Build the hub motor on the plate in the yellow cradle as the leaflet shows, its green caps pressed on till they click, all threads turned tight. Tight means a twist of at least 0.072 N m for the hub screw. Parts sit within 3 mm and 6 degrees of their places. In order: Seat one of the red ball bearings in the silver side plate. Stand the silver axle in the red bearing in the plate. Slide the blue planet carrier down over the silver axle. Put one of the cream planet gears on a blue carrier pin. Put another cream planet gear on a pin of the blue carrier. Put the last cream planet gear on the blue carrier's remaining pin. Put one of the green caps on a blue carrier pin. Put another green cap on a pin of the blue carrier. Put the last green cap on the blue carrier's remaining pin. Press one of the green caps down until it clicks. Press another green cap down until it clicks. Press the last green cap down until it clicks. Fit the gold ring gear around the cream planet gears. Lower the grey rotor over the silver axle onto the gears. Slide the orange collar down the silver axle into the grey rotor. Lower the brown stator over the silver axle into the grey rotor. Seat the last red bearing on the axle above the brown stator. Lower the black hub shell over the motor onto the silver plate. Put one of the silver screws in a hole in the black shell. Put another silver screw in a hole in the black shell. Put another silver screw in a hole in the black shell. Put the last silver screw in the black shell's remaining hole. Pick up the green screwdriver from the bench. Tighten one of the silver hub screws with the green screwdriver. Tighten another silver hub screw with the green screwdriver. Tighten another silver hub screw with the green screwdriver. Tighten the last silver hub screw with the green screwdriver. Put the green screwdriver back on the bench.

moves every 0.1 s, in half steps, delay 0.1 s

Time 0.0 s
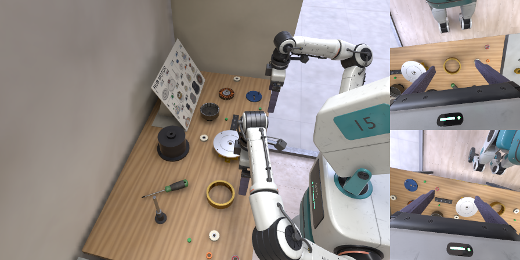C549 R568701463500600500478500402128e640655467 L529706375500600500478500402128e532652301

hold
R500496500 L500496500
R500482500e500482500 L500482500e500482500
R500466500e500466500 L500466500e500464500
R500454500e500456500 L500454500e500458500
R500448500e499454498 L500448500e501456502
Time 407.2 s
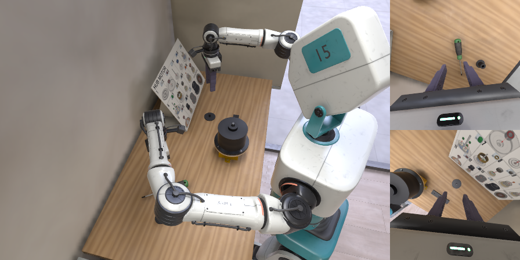C549 R506711500500600500475500597050e580651487 L456727401500600500529500404054e474659328

hold
hold
hold
hold
hold
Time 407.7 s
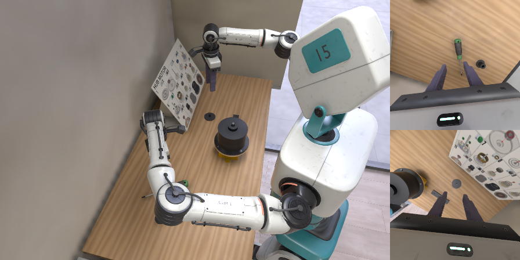C549 R506711500500600500475500597050e580651487 L456727401500600500529500404054e474659328

done
